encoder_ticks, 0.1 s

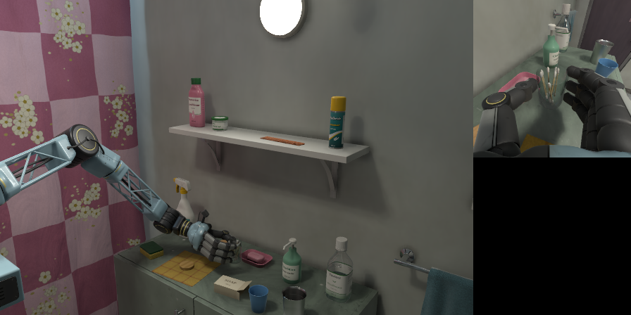R joints -29 79 -29 75 -65 51 -126, 913 -92 101, 37 -88 -29, -92 -39 -1, 51, tips 0 -39 176, 30 34 178, 0 36 178, -30 34 178. Torso joints 664. Camera -119 -974 805, 75 62 -25, 64 -77 -1
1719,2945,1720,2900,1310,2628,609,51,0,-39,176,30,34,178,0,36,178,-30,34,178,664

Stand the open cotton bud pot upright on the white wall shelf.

1716,2940,1718,2908,1307,2625,612,37,0,-31,174,30,30,177,0,31,177,-30,29,177,664
